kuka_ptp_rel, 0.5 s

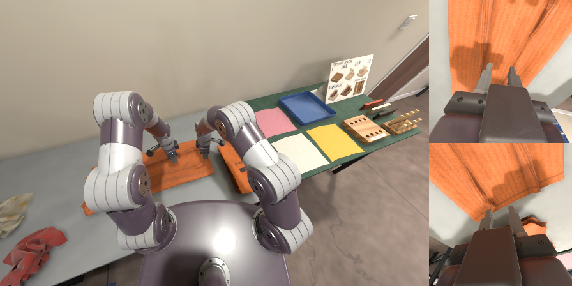R joints -32 39 22 83 0 36 -56, 437 48 873, 1 0 -100, 100 -3 1, 36. L joints 6 20 33 102 0 24 -68, 407 224 884, 0 0 -100, -89 -46 0, 36. Torso joints 702. Base. Head 0 54. Camera 16 1 1568, 58 0 -81, 0 -100 0

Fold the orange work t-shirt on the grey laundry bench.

R: PTP_REL {A1 -0.73, A2 -3.66, A3 2.60, A4 5.09, A5 0.14, A6 -3.88, A7 14.60}
R: GRIP(38.8)
L: PTP_REL {A1 -1.94, A2 7.49, A3 -3.76, A4 -9.81, A5 0.30, A6 5.82, A7 18.95}
L: GRIP(39.4)
